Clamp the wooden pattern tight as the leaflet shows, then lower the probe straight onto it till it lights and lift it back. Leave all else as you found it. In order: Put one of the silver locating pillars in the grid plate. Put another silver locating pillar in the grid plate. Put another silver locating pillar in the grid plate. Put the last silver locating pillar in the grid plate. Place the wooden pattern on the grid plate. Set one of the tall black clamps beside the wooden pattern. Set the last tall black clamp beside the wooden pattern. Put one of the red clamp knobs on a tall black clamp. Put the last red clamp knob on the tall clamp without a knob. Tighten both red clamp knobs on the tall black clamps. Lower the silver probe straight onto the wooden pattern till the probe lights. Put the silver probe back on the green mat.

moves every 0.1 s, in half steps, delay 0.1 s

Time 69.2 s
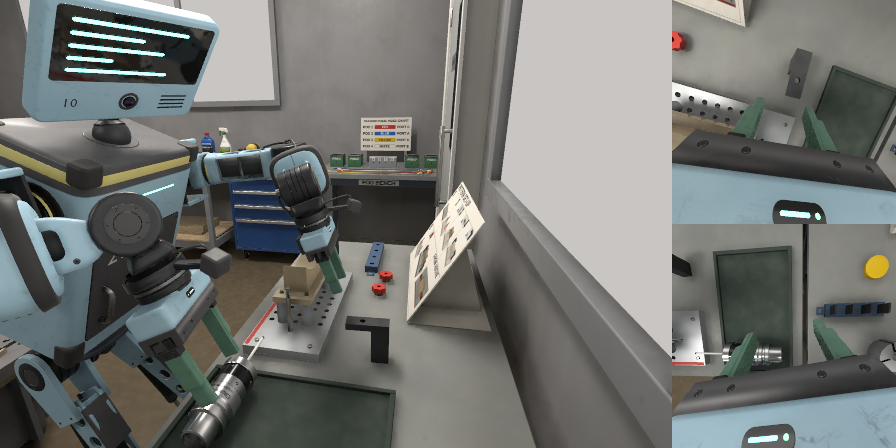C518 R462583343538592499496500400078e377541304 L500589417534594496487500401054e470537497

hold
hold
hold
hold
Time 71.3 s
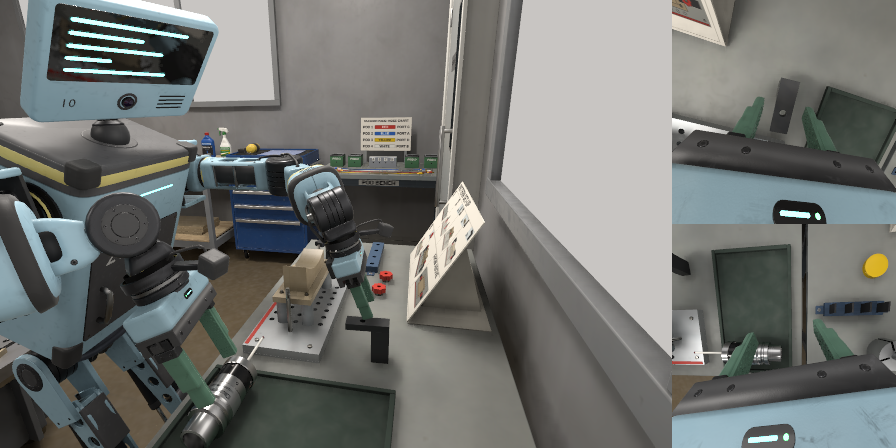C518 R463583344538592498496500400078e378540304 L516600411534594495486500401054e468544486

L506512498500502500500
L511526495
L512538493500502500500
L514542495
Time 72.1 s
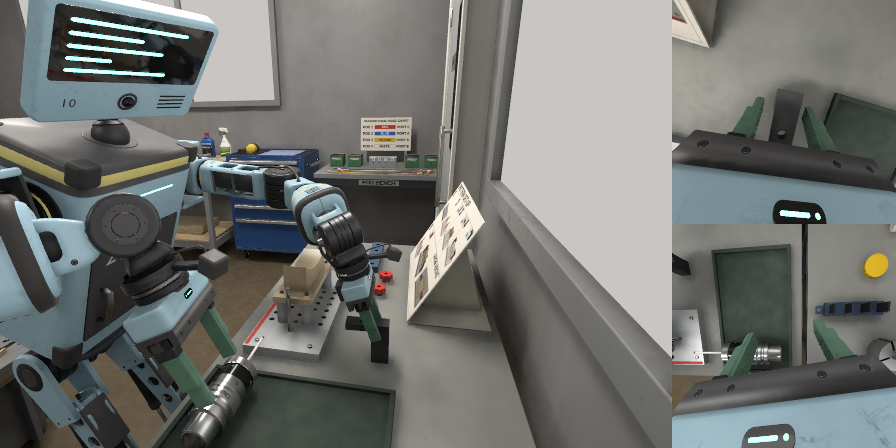C518 R463583344538592498496500400078e378541304 L520613410533594495484500401054e466552481

L503512500
hold
hold
L500500500500500500460
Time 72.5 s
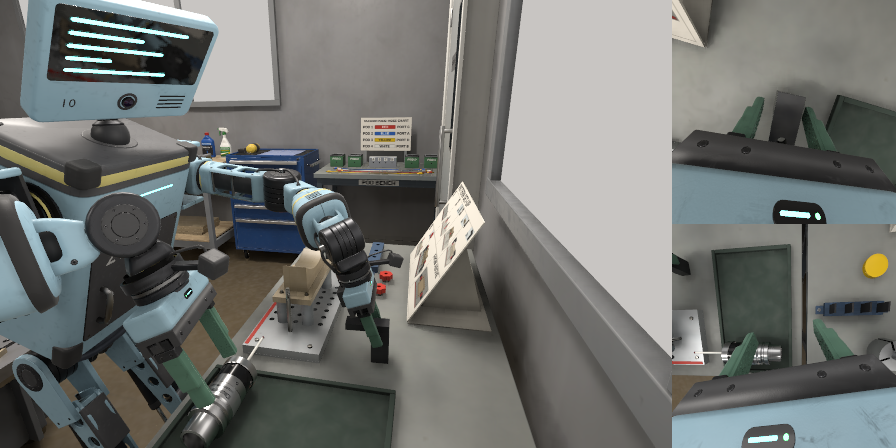C518 R463583344538592498496500400078e378540304 L521615410534594494484500401054e466553481

L500500500500500500460
L500500500500500500460
L500500500500500500463
hold
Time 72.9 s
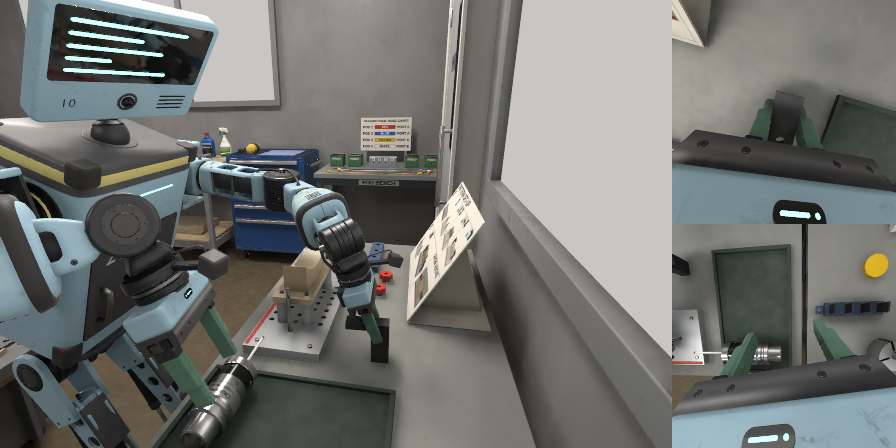C518 R463583344538592498496500400078e378540304 L521615410534594494484500401030e466553481

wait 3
L499478498500502500500
L495456494500508500500
L477440479500522500500
L453442463500538500500
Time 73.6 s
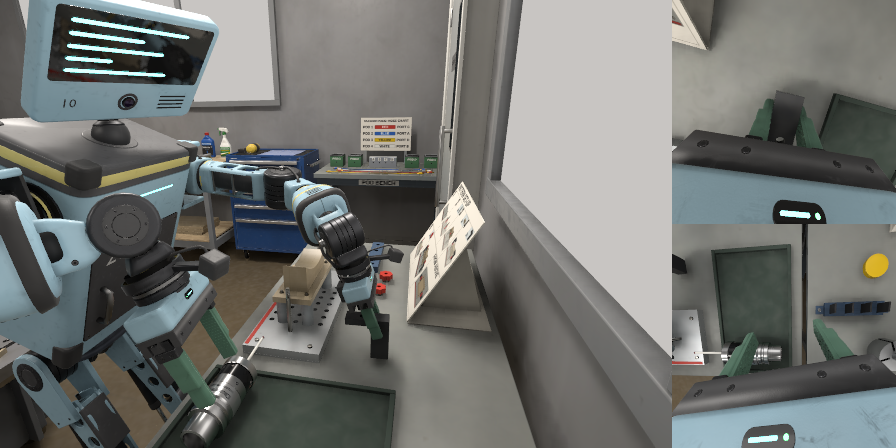C518 R463583344538592498496500400078e378541304 L520611409533594494481500402030e467551481

L435450446499552498500
L422462438500562500500
L414470439500568500500
L413472452500570500500
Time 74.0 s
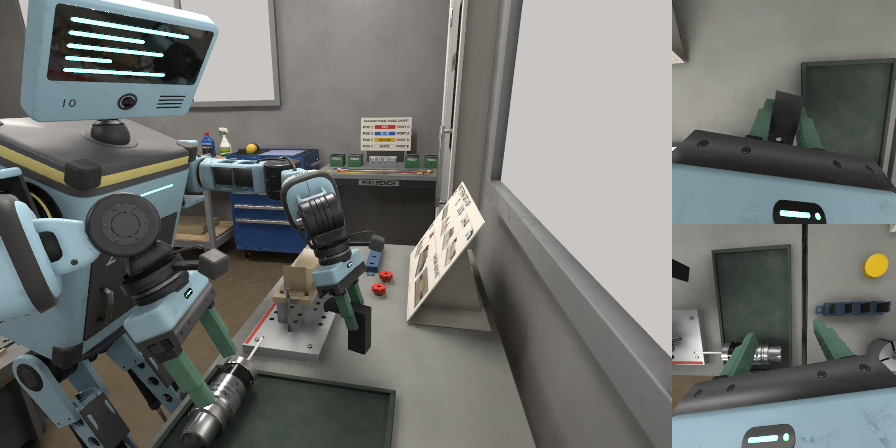C518 R463583344538592498496500400078e378541304 L505600397528594481442501419030e467545482

L411472483500570500500
L413472517500570500500
L425472550500572500500
L437476573498570501500
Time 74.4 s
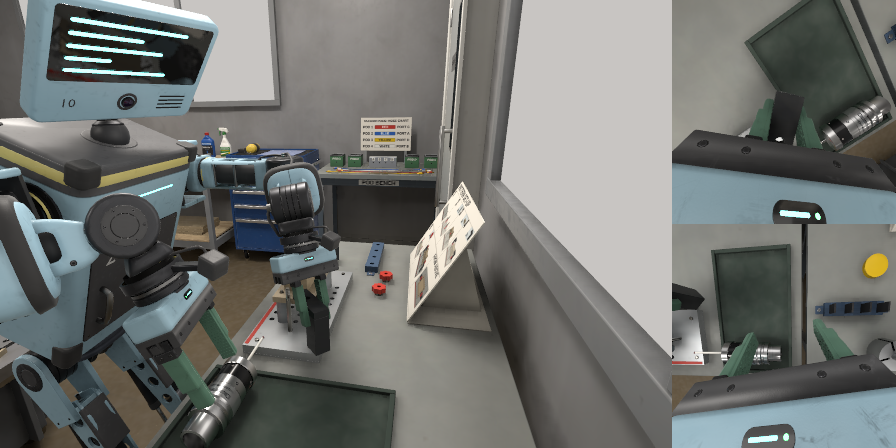C518 R463583344538592499496500400078e378541304 L488595394517594470411501454030e469544488

L446482589500566503500
L452492590501562502500e507502591
L461508576500550500500
L471524558501536502500
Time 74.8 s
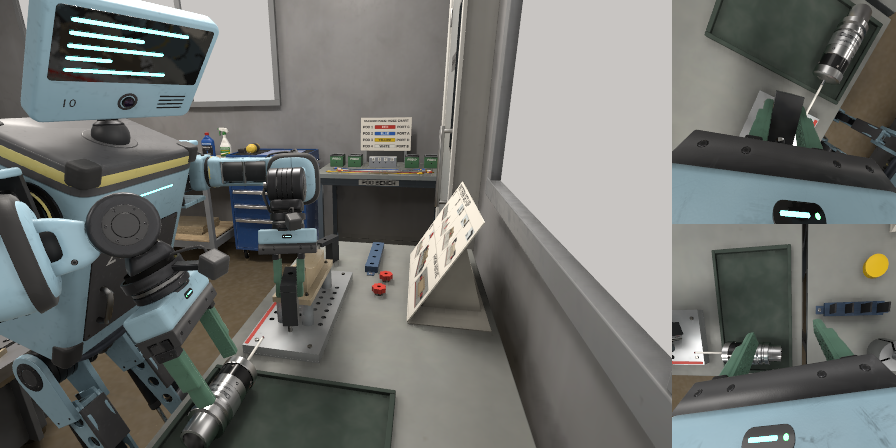C518 R463583344538592499496500400078e378540304 L474591414498594466400501508030e472545511

L483534535501520502500
L495534514500508500500
L500524503
L501512502
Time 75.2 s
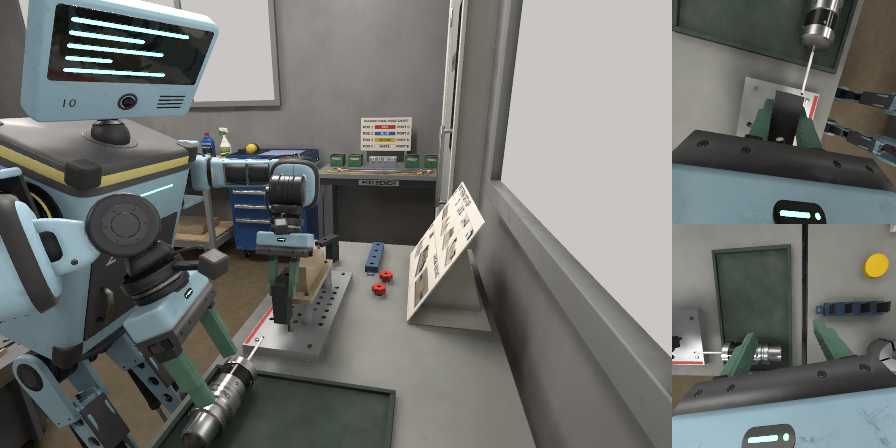C518 R463583344538592498496500400078e378541304 L471598420493594467402501521030e471550515

hold
L500500500
hold
hold
hold
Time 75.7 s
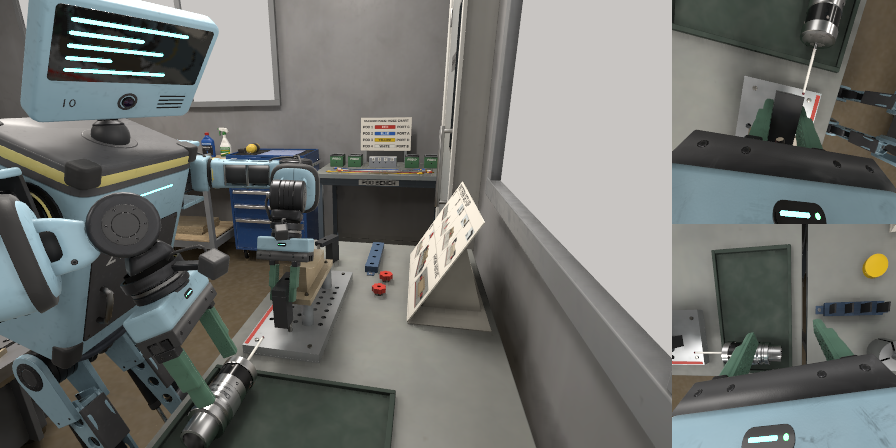C518 R463583344538592498496500400078e378540304 L471599420494594467402501521030e471550515

L500500500500502500500
L498506501
L497510500
L498510501
L500508500
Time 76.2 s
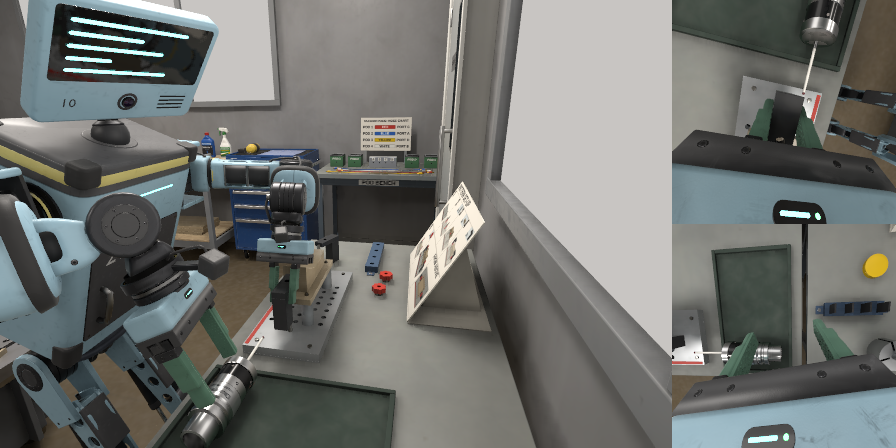C518 R463583344538592498496500400078e378541304 L471601420493594467402501522030e471551515

L500508500
L500510500
L500510500
L500508500
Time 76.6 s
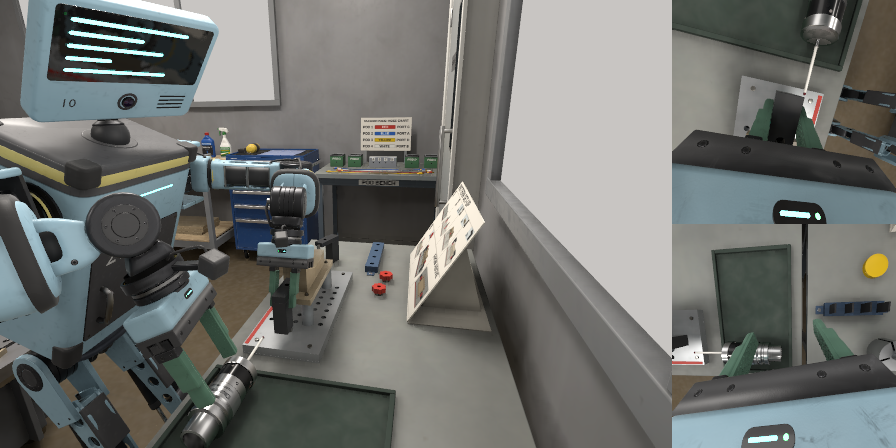C518 R463583344538592498496500400078e378541304 L471603420493594467402501522030e471552515

L500508500
L500510500
L498510501
L498508501
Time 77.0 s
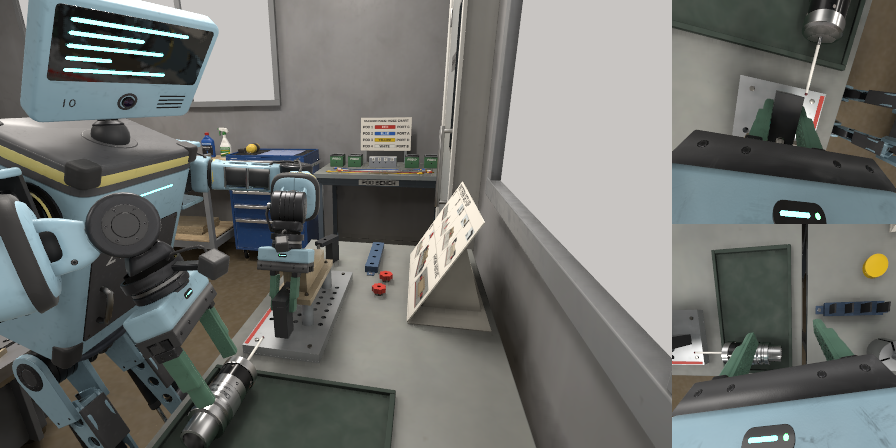C518 R463583344538592498496500400078e378541304 L471606420493594467402501522030e471554515

L501508502
L501510502
L500510500
L500498500
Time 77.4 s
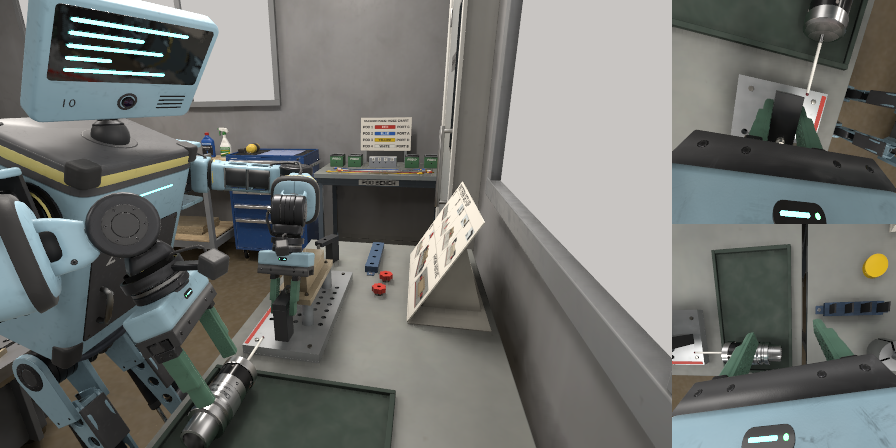C518 R463583344538592498496500400078e378540304 L471607420493594467402501522030e471554515

hold
hold
hold
hold
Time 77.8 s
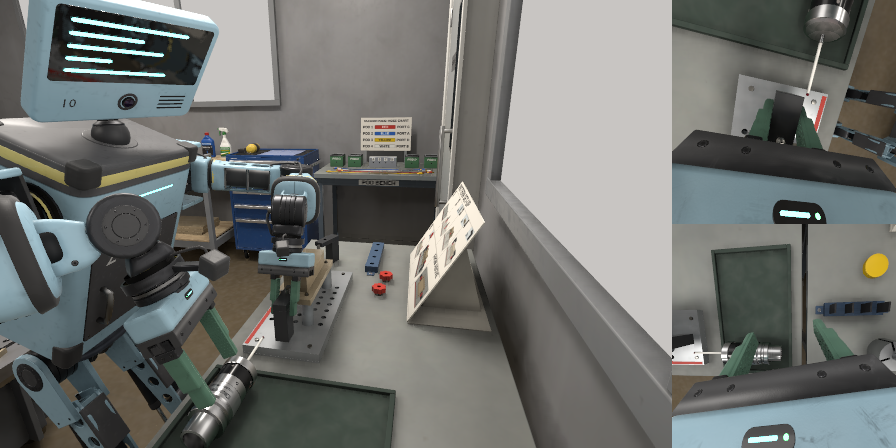C518 R463583344538592498496500400078e378541304 L471607420493594467402501522030e471554515

hold
hold
L498500501
hold
L498500501
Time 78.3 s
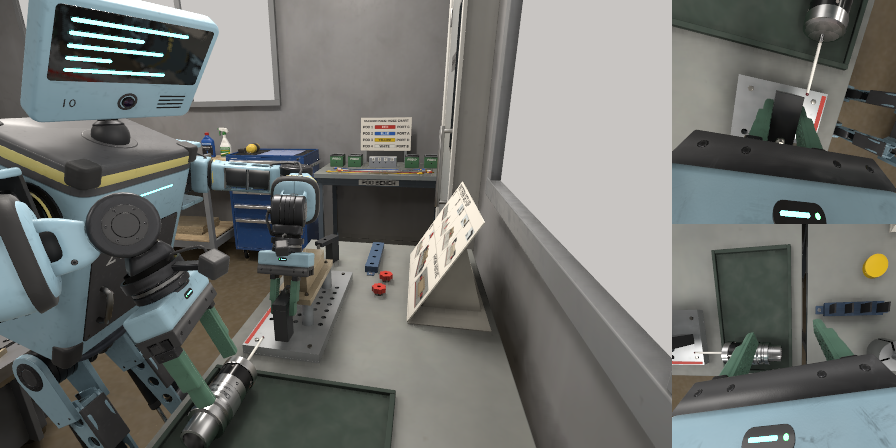C518 R463583344538592498496500400078e378540304 L471607420493594467402501522030e471554515

L500500500
L502500499
L503498500
hold
L500498503
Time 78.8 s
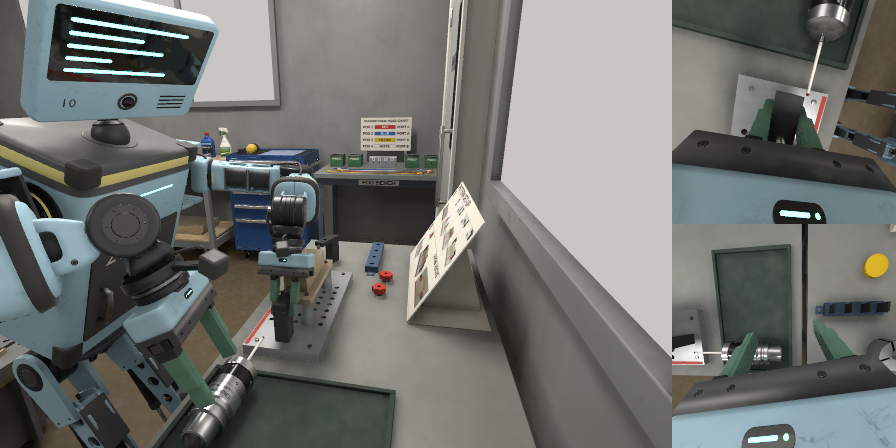C518 R463583344538592498496500400078e378541304 L471607420493594467402501522030e471555515

L500500503
L500506503
L498510501
L501510502
L501510502
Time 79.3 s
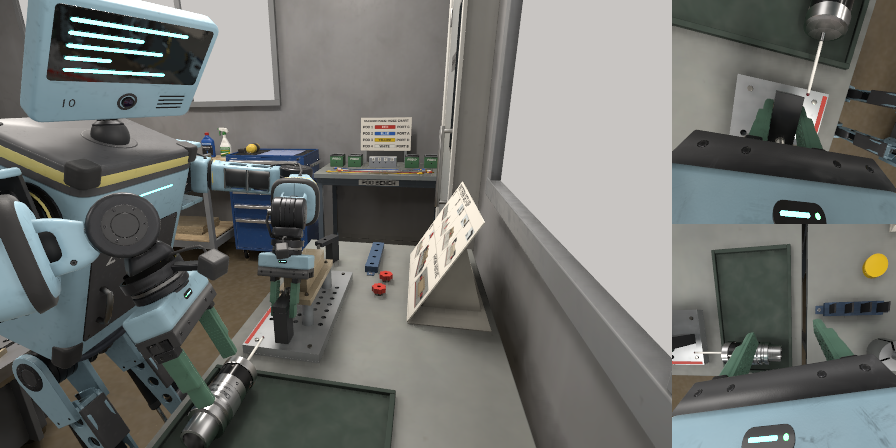C518 R463583344538592498496500400078e378541304 L471609420493594467402501522030e471556515

L501510502
L501512502
L500498500
hold
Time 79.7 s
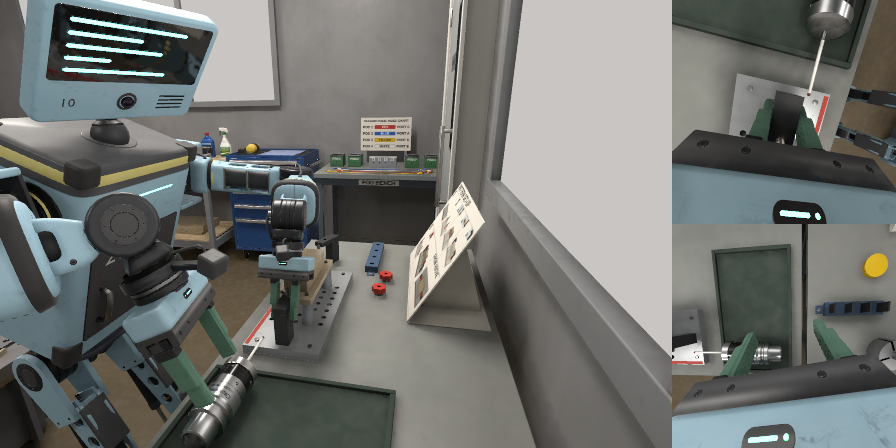C518 R463583344538592498496500400078e378541304 L471610420493594467402501522030e471556515

hold
hold
hold
hold
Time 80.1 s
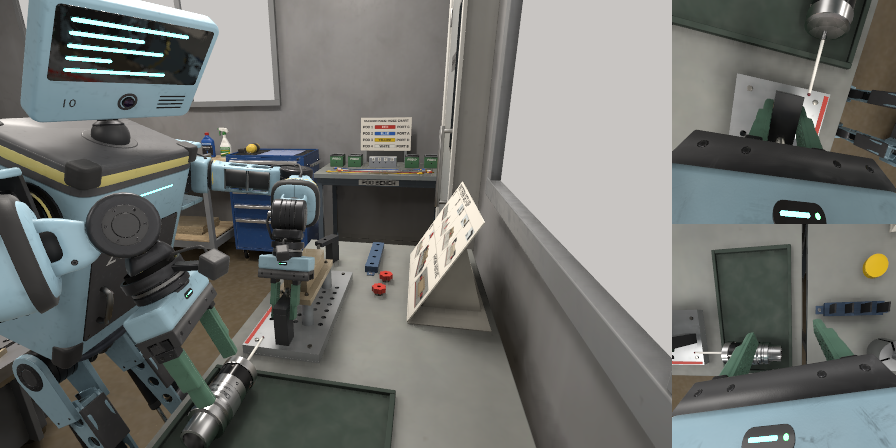C518 R463583344538592498496500400078e378541304 L471609420493594467402501522030e471556515

L500500500500500500524
hold
hold
hold
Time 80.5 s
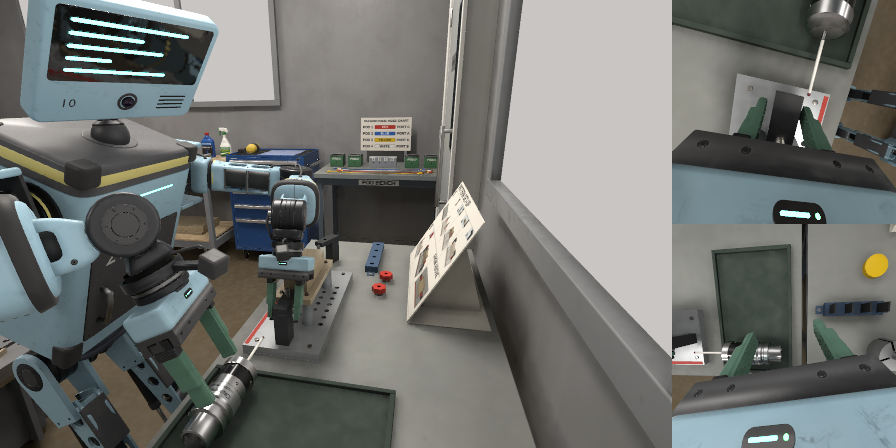C518 R463583344538592498496500400078e378540304 L471609420493594467402501522054e471556515

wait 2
L501490504
L501468509
L503442515500496500500
L503418518501488502500
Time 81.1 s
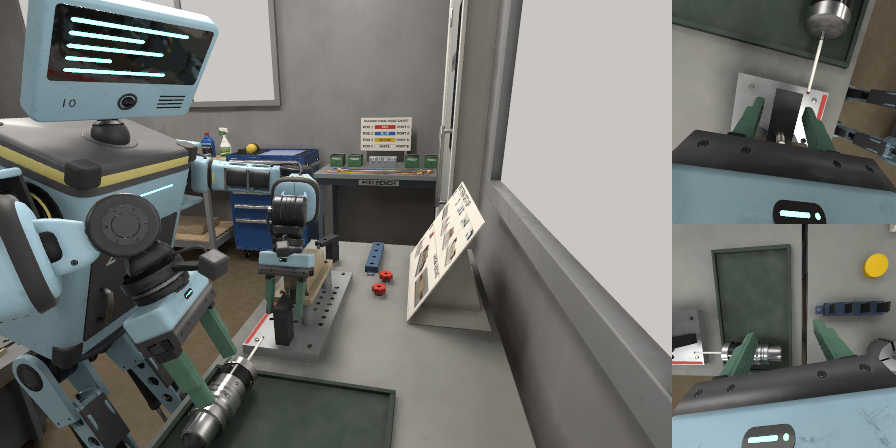C518 R463583344538592498496500400078e378541304 L471605421493594467402501522054e471552517

L507404522501476502500
L508402531500462500500
L513410548500448500500
L516428570501440502500
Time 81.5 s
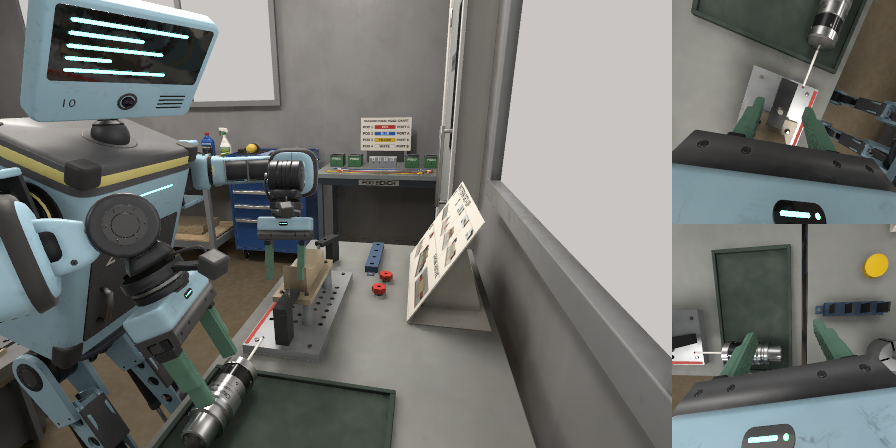C518 R463583344538592499496500400078e378541304 L473587426499594466400501504054e471544521

L521452589501436502500e478460575
L522480601501432502500
L522502605501428502500
L522514605504428502500
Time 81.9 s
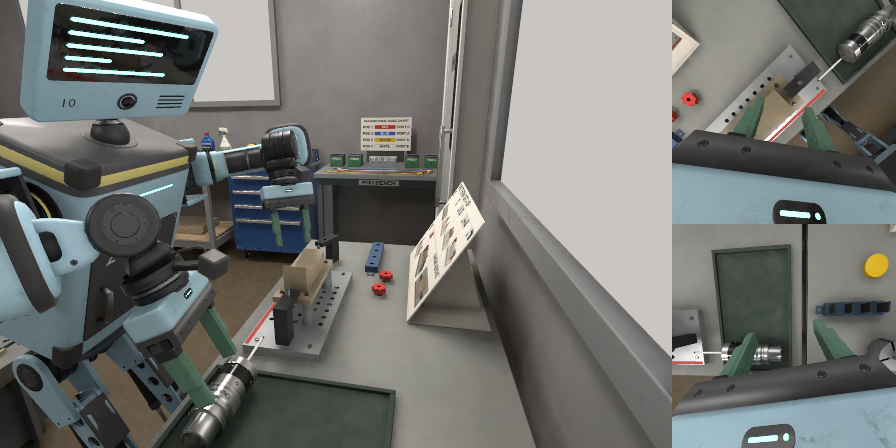C518 R463583344538592499496500400078e378540304 L477576444514594470410500457054e466536537

L522520605504426502500
L521522603501426502500
L520522602501424502500e463502562
L519522600501424502500
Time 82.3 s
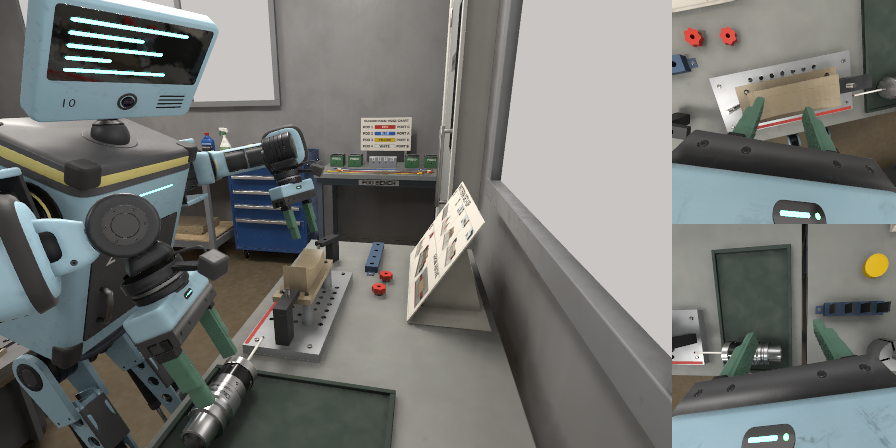C518 R463583344538592499496500400078e378541304 L482580470528595484452500412054e456537556

L517522601501426502500
L517522604501426502500
L516522607501426502500
L515522608501428502500
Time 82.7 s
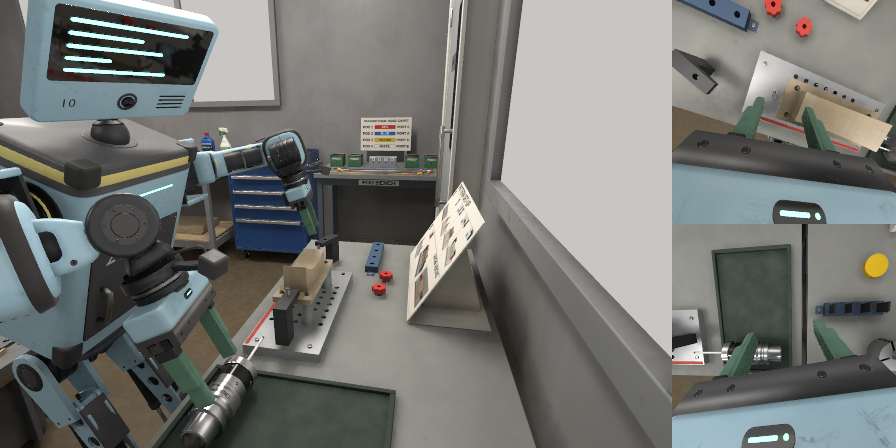C518 R463583344538592499496500400078e378540304 L486585492531595502507499400054e448540567

L516524607501430502500e458508541
L515526605501434502500e457508539
L517530604503438500500e459510535
L515538598501444502500
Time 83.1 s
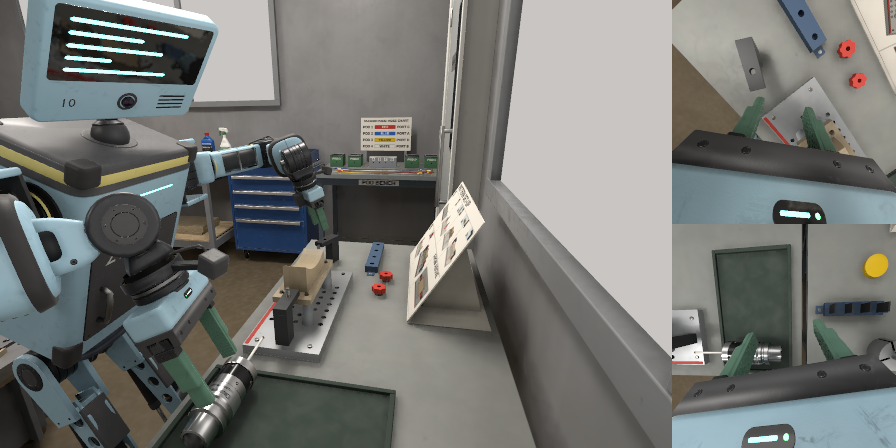C518 R463583344538592499496500400078e377540304 L489590516526595517556500417054e438542576

L513540582500454500500
L510538555500468500500
L507528530502482499500
L504516512502492499500
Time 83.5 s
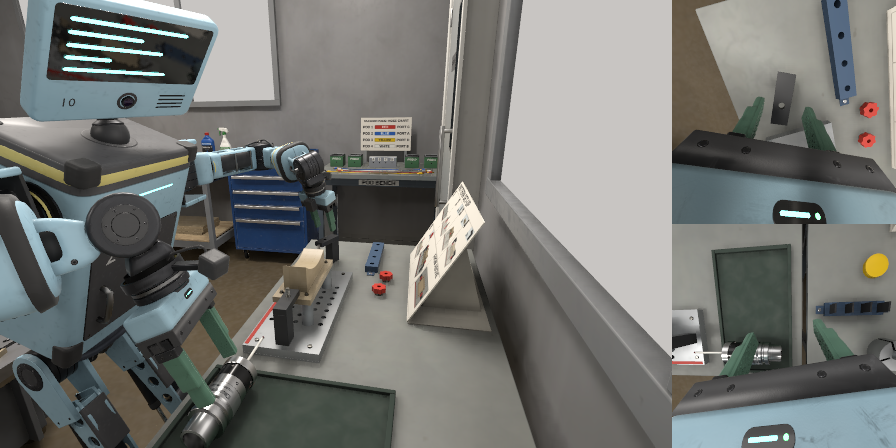C518 R463583344538592498496500400078e377540304 L492598531519595524578500438054e434545579

L501506502500498500500
L500502500
hold
hold
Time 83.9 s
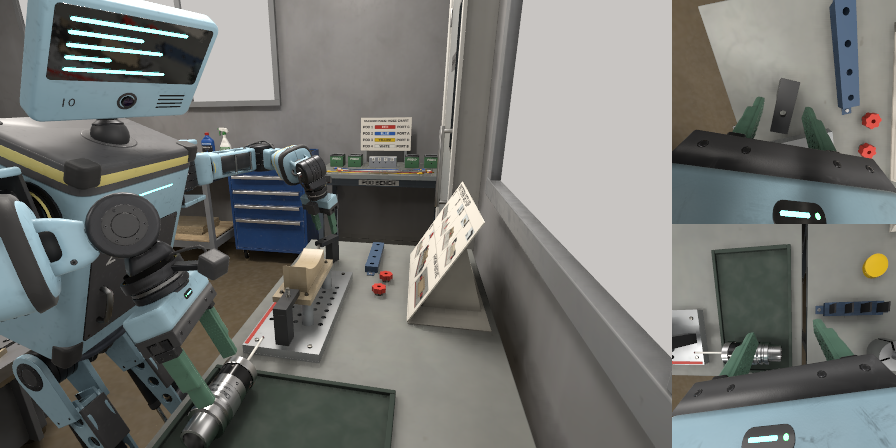C518 R463583344538592498496500400078e377540304 L492600532518595524580500440054e434545579

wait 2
L506512501
L511526505
L510536507
L510542507502500499500
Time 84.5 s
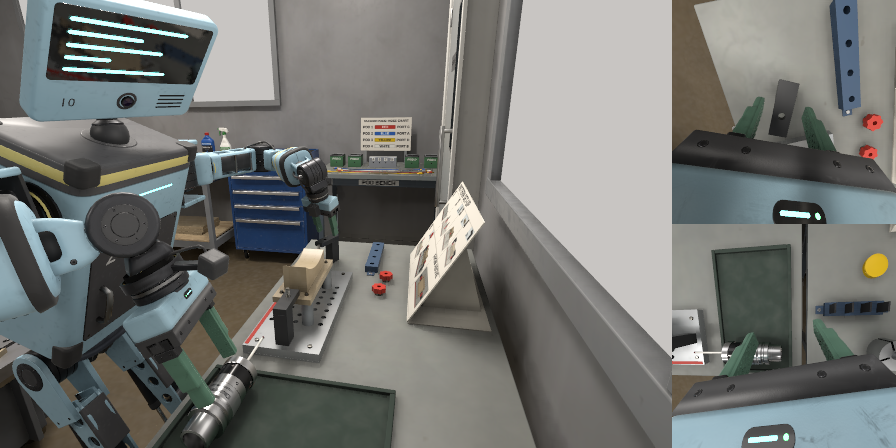C518 R463583344538592498496500400078e378540304 L494604533518595525580500440054e434546579

L509544509
L506540508
L505532506
L504522505
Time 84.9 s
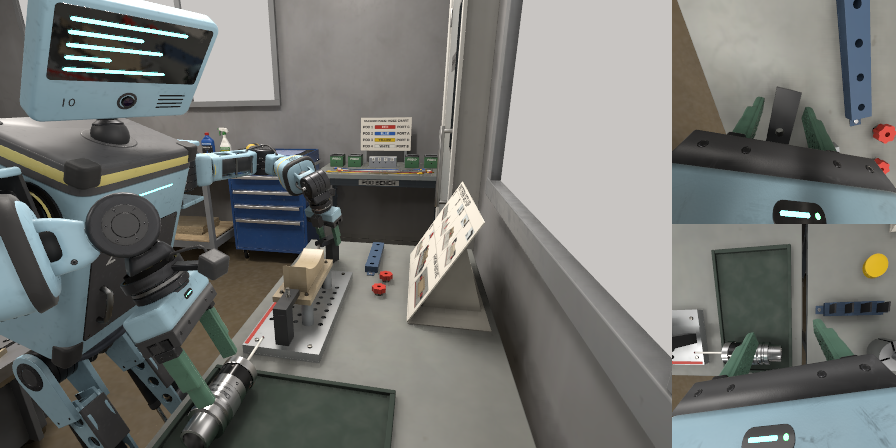C518 R463583344538592498496500400078e378540304 L495613534519595525580500440054e435549579

L502512503
hold
hold
L500500500500500500460
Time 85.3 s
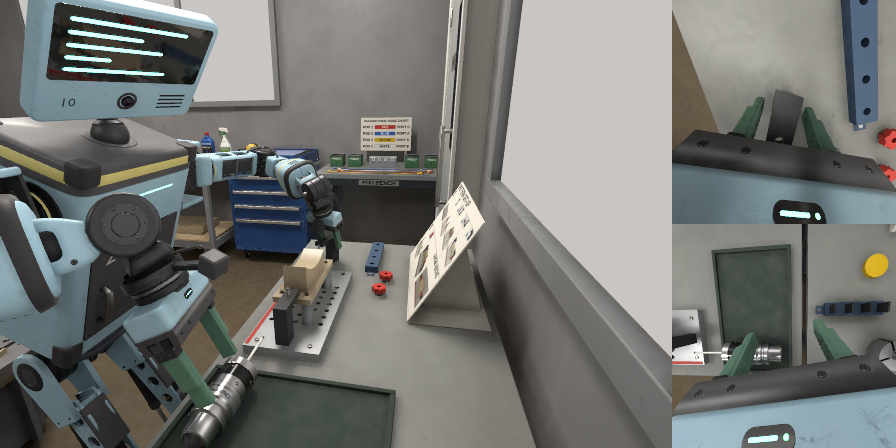C518 R463583344538592498496500400078e378540304 L496615535519595525580500440054e435549579

L500500500500500500460
L500500500500500500460
L500500500500500500467
hold
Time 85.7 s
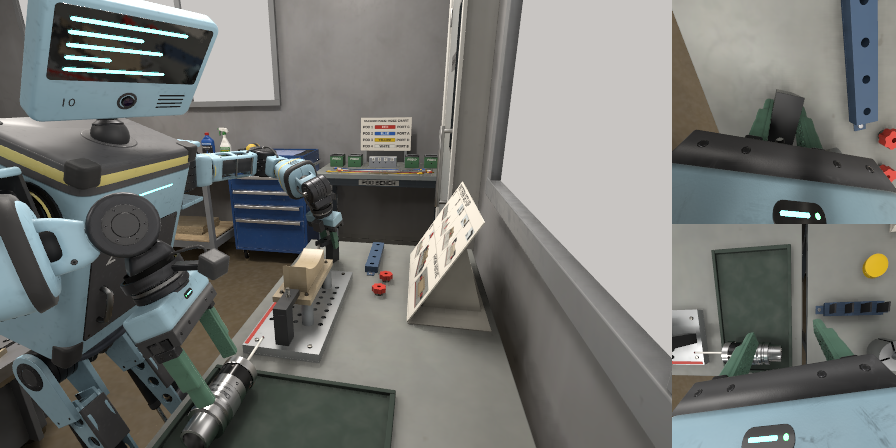C518 R463583344538592498496500400078e378540304 L496615535519595525580500440030e435549579

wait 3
L499478498
L499456496500498500500
L496438478500490500500
L491432457500484500500e529478479
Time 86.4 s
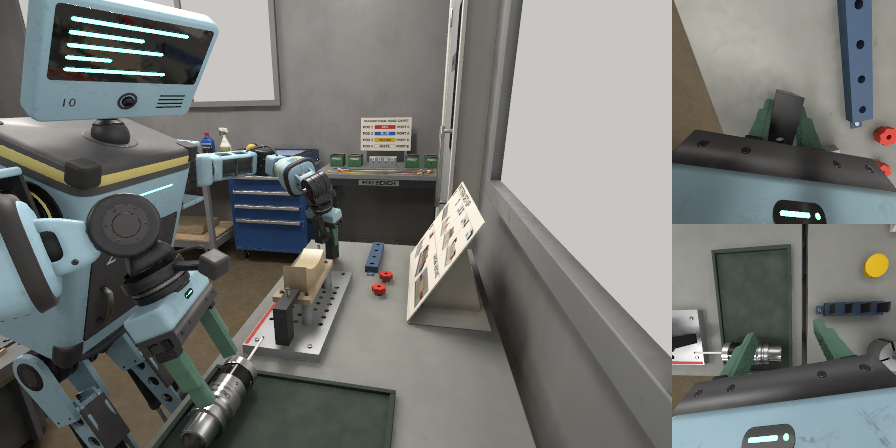C518 R463583344538592498496500400078e378540305 L495609534518595525581500441030e435548578

L487438435500478500500e542476469
L485452419500474500500
L484460410501472502500
L484460410500472500500
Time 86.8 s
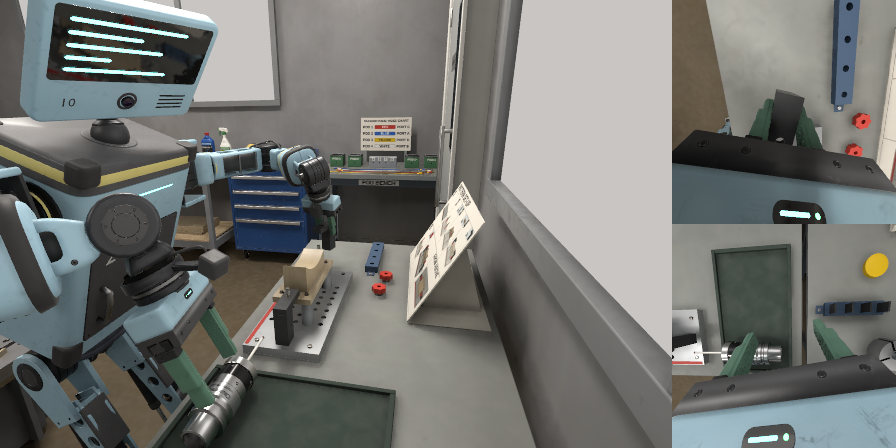C518 R463583344538592498496500400078e378540304 L492597519514595528590500456030e447544569

L482468414498474501500e554480438
L484476420498478501500e545468443
L490498438500482500500e535478450
L493522460500488500500
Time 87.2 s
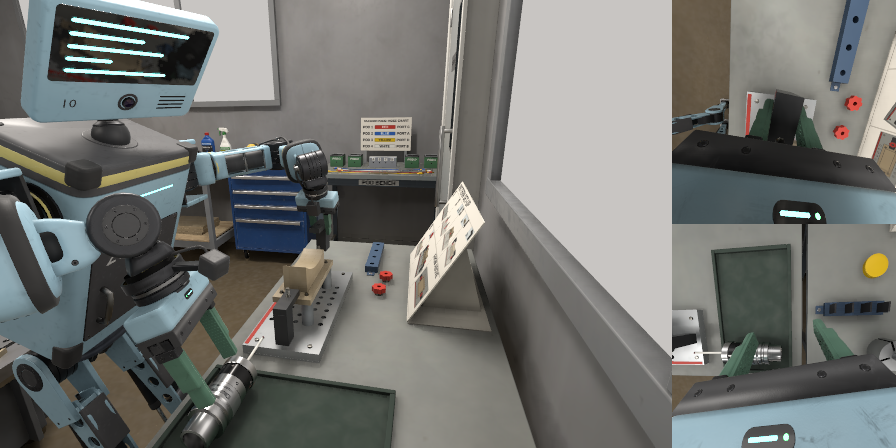C518 R463583344538593498496500400078e378541304 L489591503509595530596500472030e455540559

L496536481500494500500
L498534494
L500522500500498500500
L500508500
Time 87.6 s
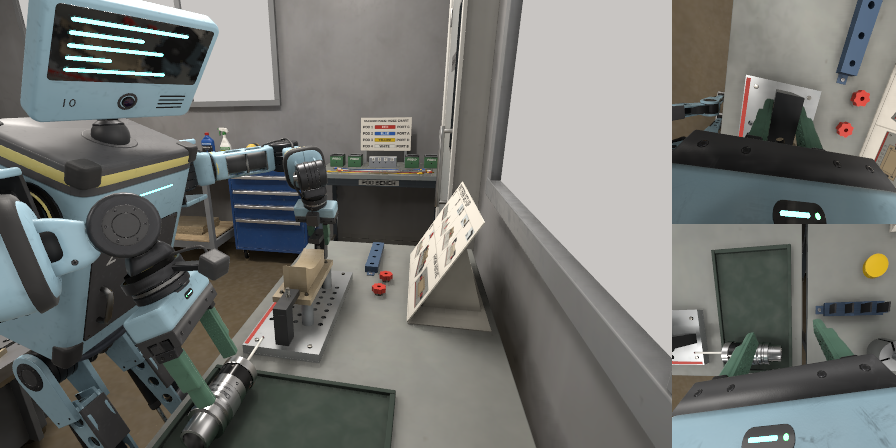C518 R463583344538592498496500400078e378540304 L488598498507595530597500477030e459542554

L500502500
hold
hold
hold
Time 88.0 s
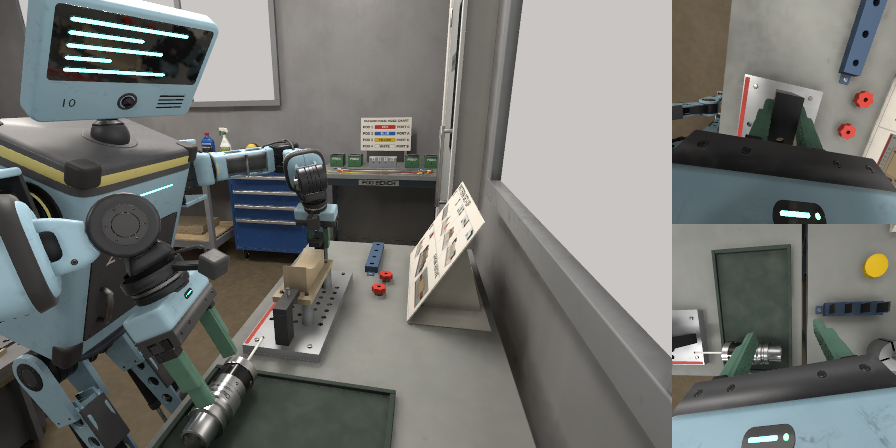C518 R463583344538592498496500400078e378540304 L488599498507595530598500478030e459542554

hold
L500500500
L503504500
L503508500
L503510500
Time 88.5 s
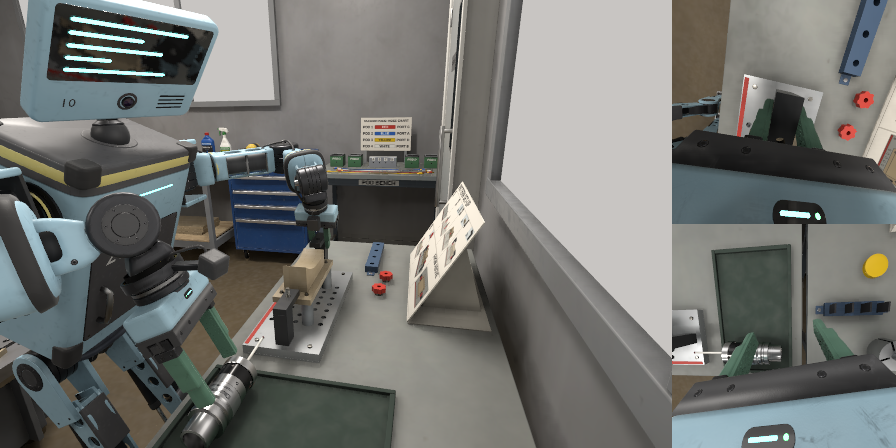C518 R463583344538592498496500400078e378540304 L489600498507595531598500478030e459542554

L500510500
L500508500
L500508500
L500510500
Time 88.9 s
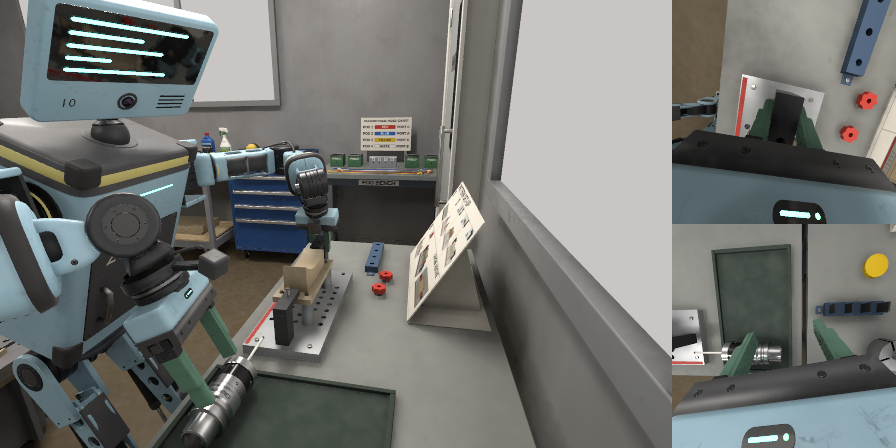C518 R463583344538592498496500400078e378540304 L489603498507595530598500478030e459544554

L499510498
L500510500
L500510500
L500508500
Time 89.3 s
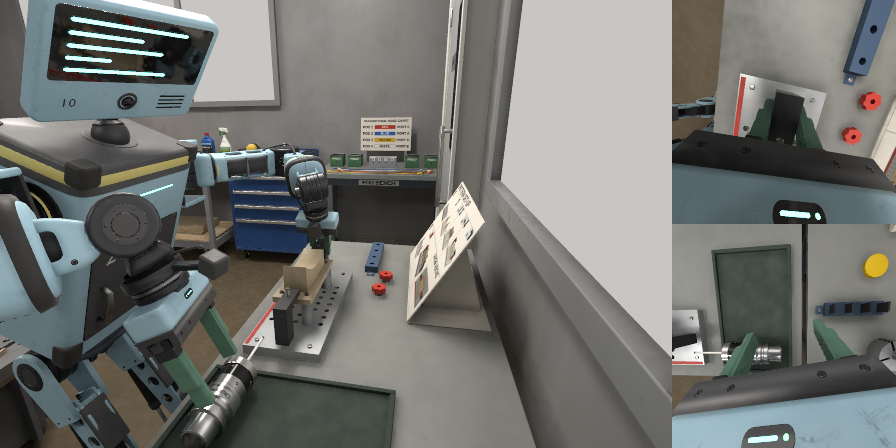C518 R463583344538592498496500400078e378540304 L489605498507595530598500478030e459545554

L500508500
L500510500
L500510500
L500512500
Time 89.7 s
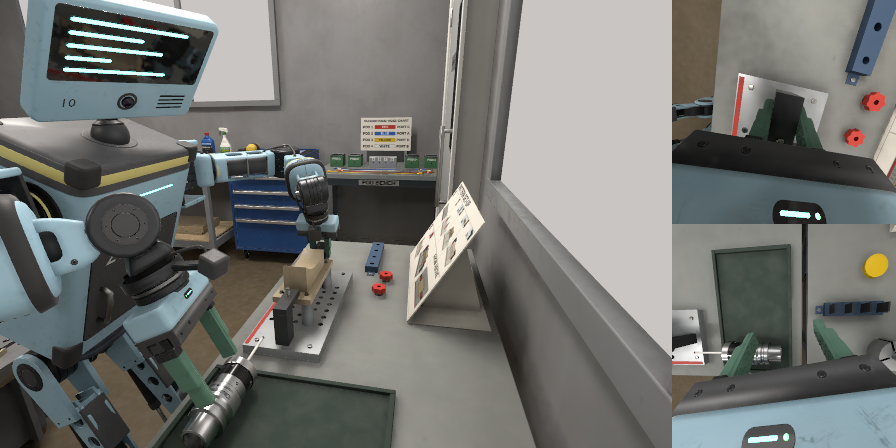C518 R463583344538592498496500400078e378540304 L489607498507595530598500478030e459546554

L500498500
hold
hold
hold
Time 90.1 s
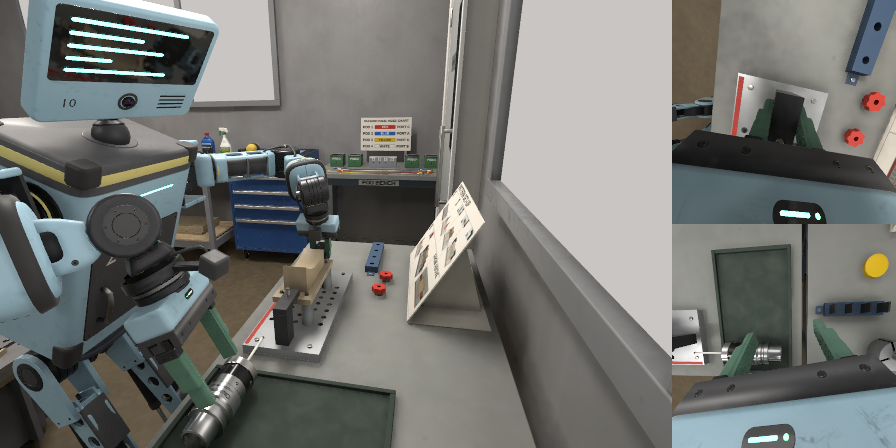C518 R463583344538592498496500400078e378540304 L489607498507595531598500478030e459546554

hold
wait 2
L499500498
L500500497
L500500500
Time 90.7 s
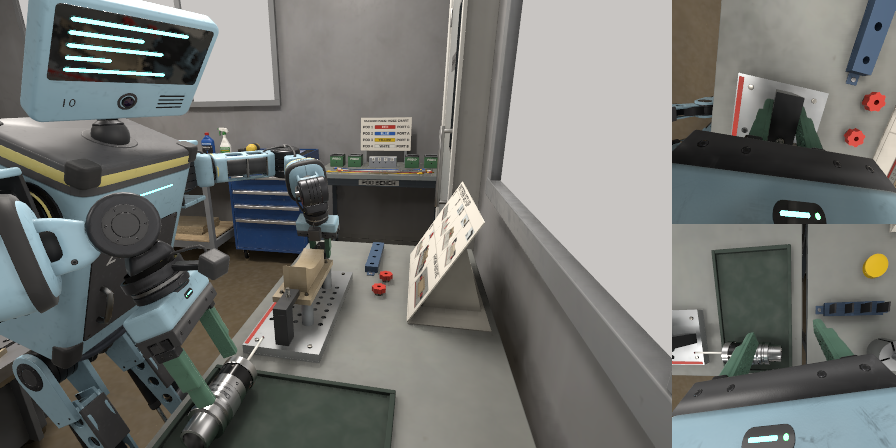C518 R463583344538592498496500400078e378540304 L489607498507595530598500478030e459546553

hold
L500498503
L497498502
L497498500
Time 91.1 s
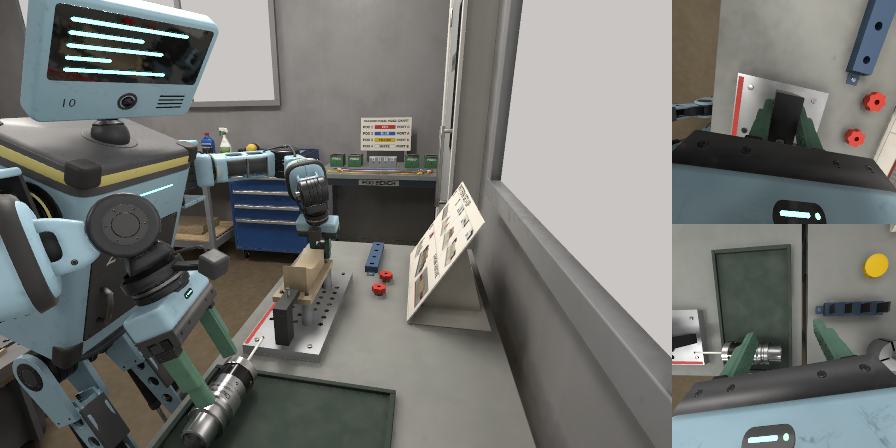C518 R463583344538592498496500400078e378540304 L489607498507595530598500478030e459546554

hold
L499502498
L500506500
L500508500
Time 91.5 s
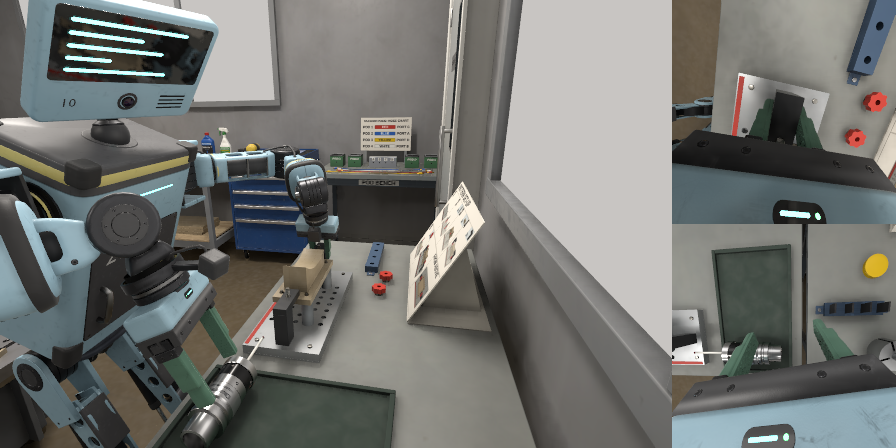C518 R463583344538592498496500400078e378540304 L489608498507595530598500478030e459546554

L500508500
L500508500
L500508500
hold
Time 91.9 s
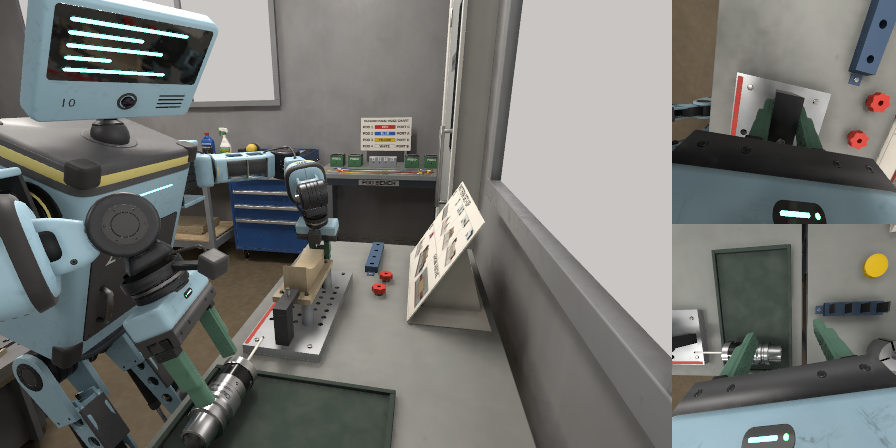C518 R463583344538592498496500400078e378540304 L489609498507595531598500478030e459547553

L500498500
hold
hold
hold
